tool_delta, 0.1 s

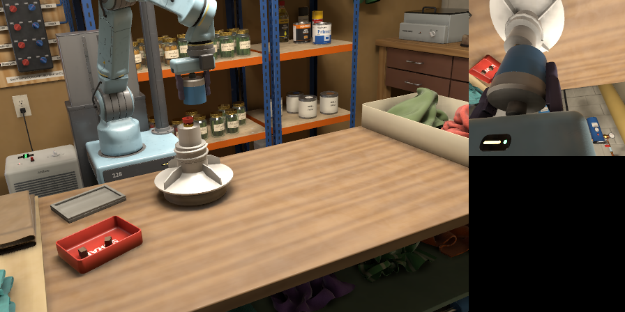R -91 252 1110, 1 100 0, 91 -1 42, 57. Base. Camera 521, -2 37 93, 100 6 0

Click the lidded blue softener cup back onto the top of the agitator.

R493476504500500500489 B500500500
